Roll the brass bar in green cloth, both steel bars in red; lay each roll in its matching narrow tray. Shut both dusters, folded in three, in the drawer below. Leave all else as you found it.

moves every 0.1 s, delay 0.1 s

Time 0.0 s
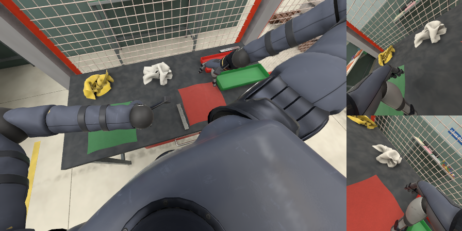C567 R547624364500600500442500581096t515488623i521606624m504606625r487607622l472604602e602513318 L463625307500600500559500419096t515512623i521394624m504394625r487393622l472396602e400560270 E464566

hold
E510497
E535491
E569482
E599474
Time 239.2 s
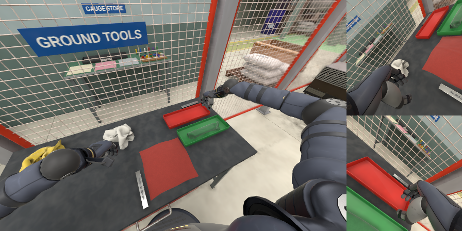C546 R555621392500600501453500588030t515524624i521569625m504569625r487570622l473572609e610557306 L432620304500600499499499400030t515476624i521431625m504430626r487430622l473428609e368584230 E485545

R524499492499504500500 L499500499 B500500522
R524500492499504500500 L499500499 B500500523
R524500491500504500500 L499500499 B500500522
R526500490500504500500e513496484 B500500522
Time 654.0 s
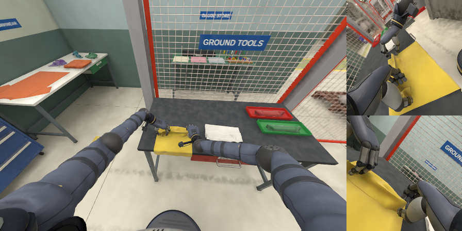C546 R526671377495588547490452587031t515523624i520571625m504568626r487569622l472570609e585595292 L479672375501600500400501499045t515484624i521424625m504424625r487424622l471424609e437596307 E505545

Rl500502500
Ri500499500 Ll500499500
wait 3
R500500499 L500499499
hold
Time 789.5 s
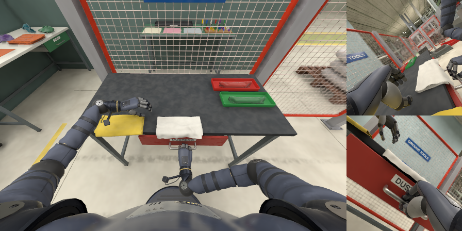C553 R511669318500570572499428570000t516540624i521552626m504548624r488553621l473556610e582617273 L461624353560579515424562481040t515481624i521426625m504426625r488425622l472423609e392604269 E500552

R501499489494500500500t503533483r500499500l502495498e504499501
R500499489494501501500e503499501
R500499490495501501500
R501499490495500501500
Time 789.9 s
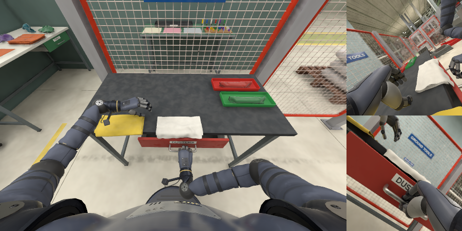C553 R511669314500575566500434575000t516540624i521552626m504548623r488553621l473555610e584616273 L461624353560579515424562481040t515481624i521426625m504426625r488425622l472423609e392604269 E500552

R501499489494500501500
R501499489495501500500
R501499491496501500500
R501499493496500501500
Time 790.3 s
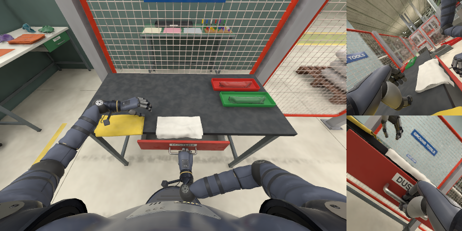C553 R511669310501580560499440580000t516540624i521551626m504548623r488552621l473555610e585616272 L461624353560579515424562481040t515481624i521426625m504426625r488425622l472423609e392604269 E500552

hold
hold
Ri498479490m500498499r500499500l501496499
hold
B499500501
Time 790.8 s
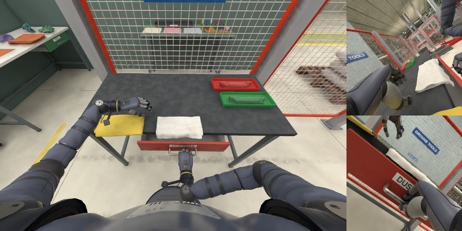C553 R511669309500581559499441581000t516540624i521551626m504548623r488552622l473555610e586616272 L461624353560579515424562481040t515481624i521426625m504426625r488425622l472423609e392604269 E500552

B492500501
B479500500
B464500500
B453500500
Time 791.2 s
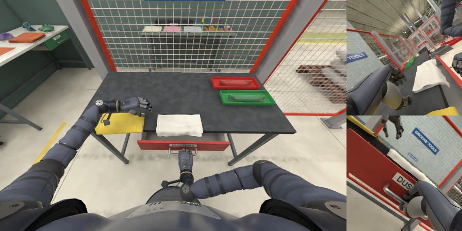C553 R511669309500581558499442581000t516540624i521551626m504548624r488552622l473556610e586616271 L461625352560579514424562481040t515481624i521426625m504426625r488425622l472423609e392604267 E500552

B446500500
L501498498 B444500500
B446500501
B453500501
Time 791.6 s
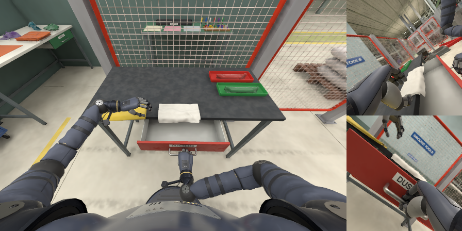C553 R511669310500581559499441581000t516540624i521551626m504548623r488552622l473555610e586616273 L461624353560579515424562481040t515481624i521426625m504426625r488425622l472423609e392604269 E500552

Ri498480491r500498500l500495498 B463500500
B477500500
hold
hold
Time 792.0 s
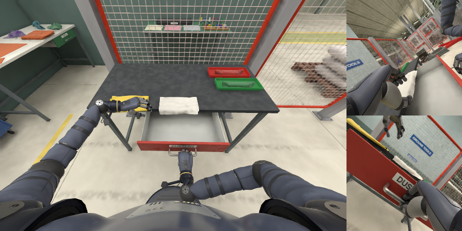C553 R510670310500581559499441581000t516540624i522551626m504548623r488551622l473555609e585616273 L461624354560578515424562481040t515481624i521426625m504426625r488425622l472423609e392605270 E500552

hold
Rt502533483r501495498
hold
hold
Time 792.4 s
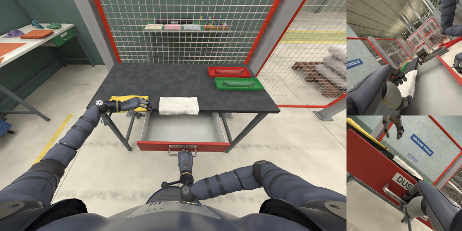C553 R510669309500581559499441581000t516540624i522551626m504547623r488549621l473554609e586616272 L461624353560578515424562481040t515481624i521426625m504426625r488425622l472423609e392604269 E500552

hold
R501500498499500500500
R501500495498500500500
R501500492496500500500
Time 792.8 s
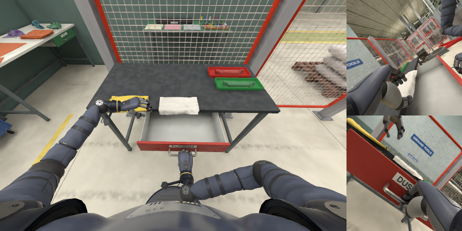C553 R510669308500582557498443582000t516540624i522551626m504547623r488549621l473554609e586616272 L461624353560579515424562481040t515481624i521426625m504426625r488425622l472423609e392604269 E500552

R501500490495499500500
R501500489496499500500m500499500
R501500489496500500500
R501500490495500500500
